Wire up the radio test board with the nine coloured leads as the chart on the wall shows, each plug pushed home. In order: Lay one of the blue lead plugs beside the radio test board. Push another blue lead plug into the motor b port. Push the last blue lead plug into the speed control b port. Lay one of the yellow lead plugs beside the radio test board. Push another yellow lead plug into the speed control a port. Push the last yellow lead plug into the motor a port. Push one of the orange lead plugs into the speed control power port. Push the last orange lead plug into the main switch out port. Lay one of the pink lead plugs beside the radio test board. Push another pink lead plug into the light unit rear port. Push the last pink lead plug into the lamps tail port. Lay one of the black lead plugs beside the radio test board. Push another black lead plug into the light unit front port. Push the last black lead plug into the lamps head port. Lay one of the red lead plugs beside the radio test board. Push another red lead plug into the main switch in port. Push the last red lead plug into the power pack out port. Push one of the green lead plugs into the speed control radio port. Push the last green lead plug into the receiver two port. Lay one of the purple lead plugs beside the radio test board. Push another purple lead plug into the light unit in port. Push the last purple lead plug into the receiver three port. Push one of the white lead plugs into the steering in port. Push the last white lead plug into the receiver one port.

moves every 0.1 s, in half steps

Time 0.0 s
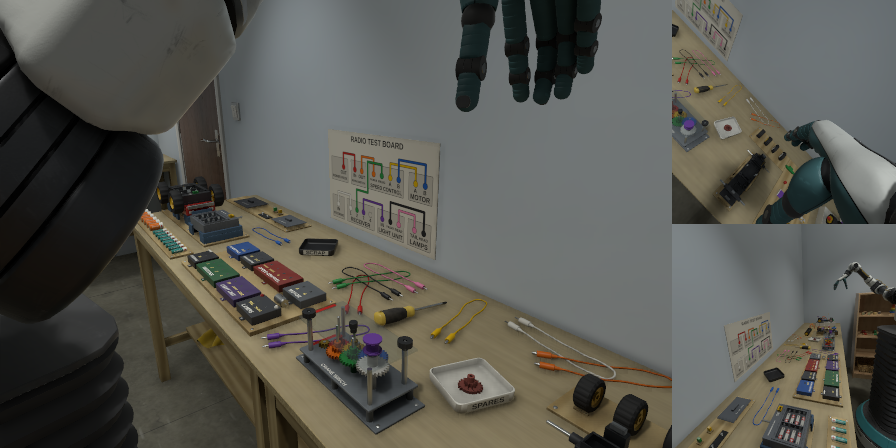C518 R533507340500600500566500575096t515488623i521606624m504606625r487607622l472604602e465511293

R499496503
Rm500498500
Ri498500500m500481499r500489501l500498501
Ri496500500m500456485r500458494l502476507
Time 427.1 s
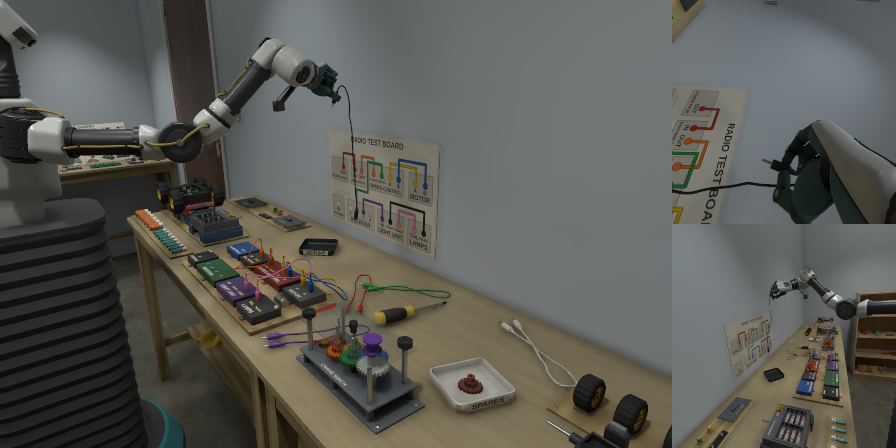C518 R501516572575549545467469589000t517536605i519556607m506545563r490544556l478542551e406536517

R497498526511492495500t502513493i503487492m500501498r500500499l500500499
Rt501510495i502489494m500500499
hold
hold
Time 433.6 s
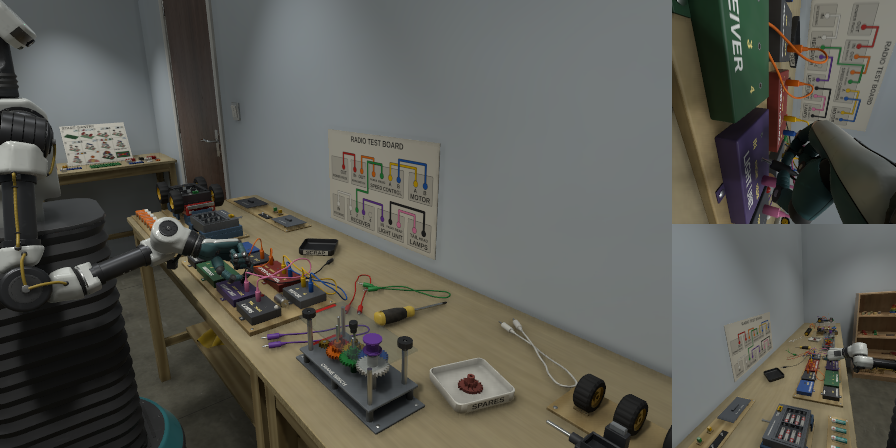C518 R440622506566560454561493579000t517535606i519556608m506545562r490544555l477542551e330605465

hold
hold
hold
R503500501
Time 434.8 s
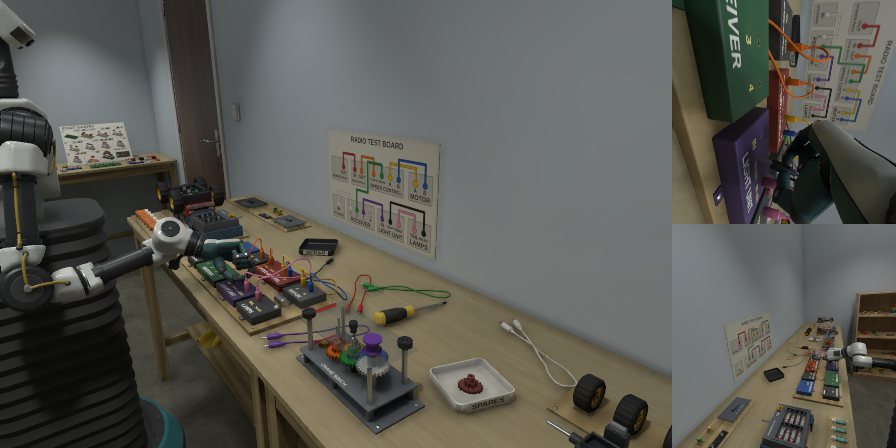C518 R441623506566560454561493579000t517535605i519556608m506545563r490544556l478542551e331605465

Rt502511495i502490494
Rt503513493i503488492
R500498500t503516491i503485490m500500501r499500500
R502498499t504519489i504483487
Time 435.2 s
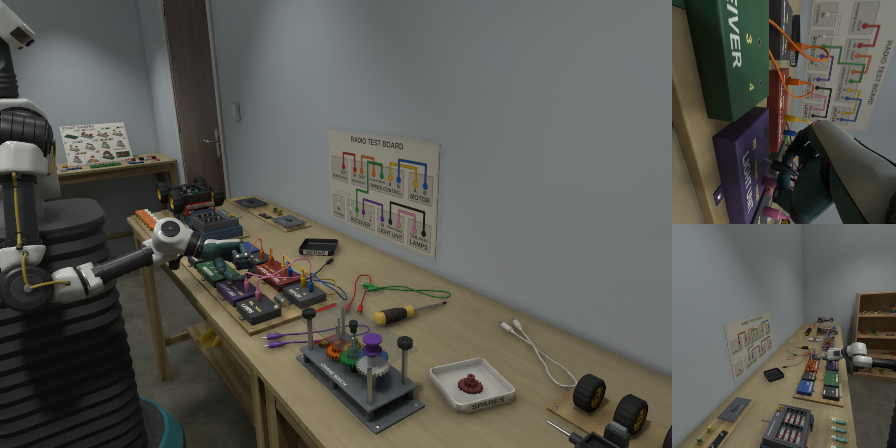C518 R441623506566560454561493579000t517535605i519556608m506545562r490543555l478542550e331605465

R502500499t504521487i505481485
Rt504519489i504482487
R498500501t503514493i503486491m500500498r500500499l500501499
R495500503t503513494i503487492m500500499
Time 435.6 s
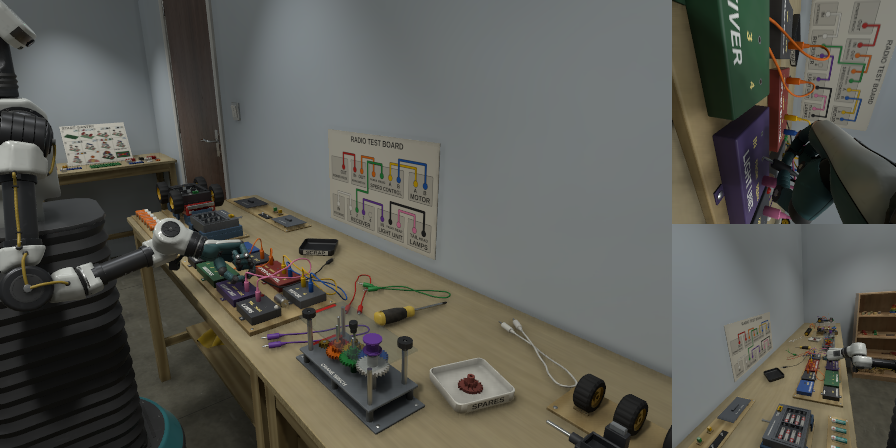C518 R441623506566560454561493579000t517536605i519556608m506545562r490543555l478542550e332605464

R490500503t503516492i504485490l501500500
R488502503t503518490i504482488r500500501l501499501
R487502506t504520487i505480485
R490498507t504521486
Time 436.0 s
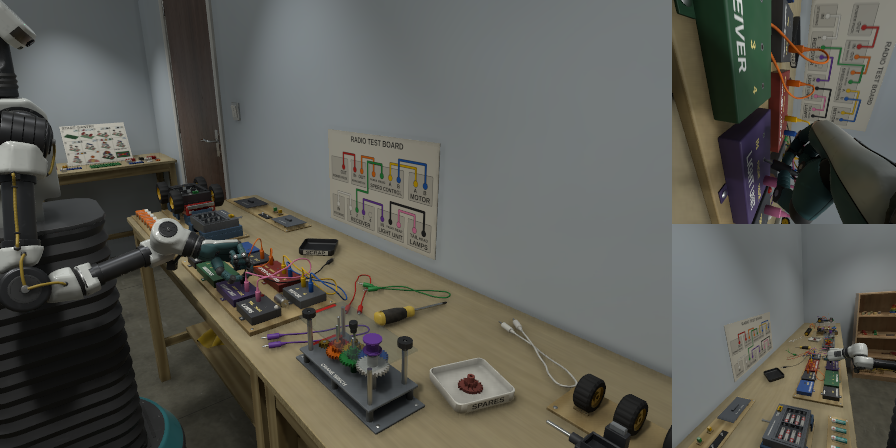C518 R439623506566560454561493579000t517536605i519556608m506545562r490543556l478542551e330605465

R491496509499500498500t504520487
R492496511t504522485i505479483m500500501
R490498511497500499500t504523484
R490498511t505523484
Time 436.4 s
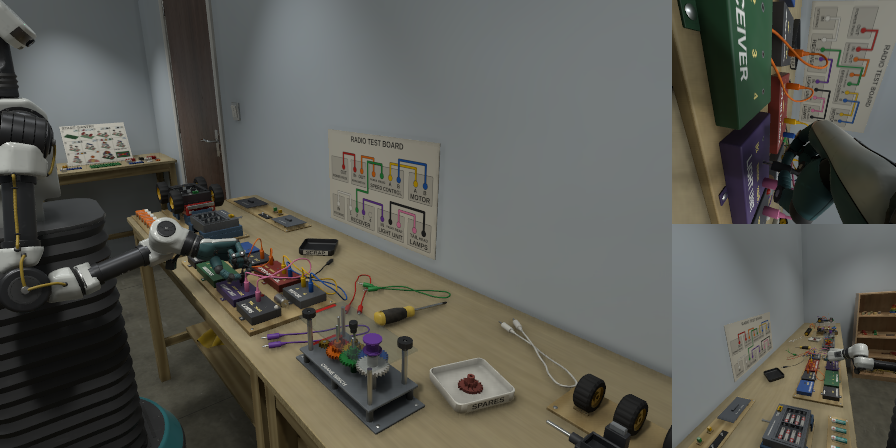C518 R439622507566559454561493579000t516536606i519556608m506545563r490543556l478542551e328607467

R492498511499500498500i505478483
hold
hold
hold
hold
